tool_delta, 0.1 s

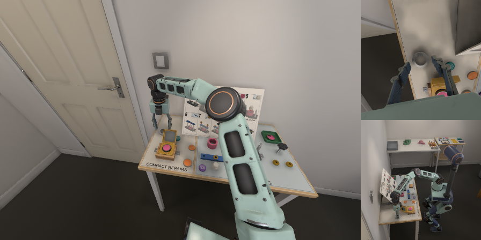R -108 505 541, 0 100 0, 100 0 -4, 69. Base. Camera 551, 0 64 77, 100 0 0

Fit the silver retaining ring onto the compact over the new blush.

R500500512
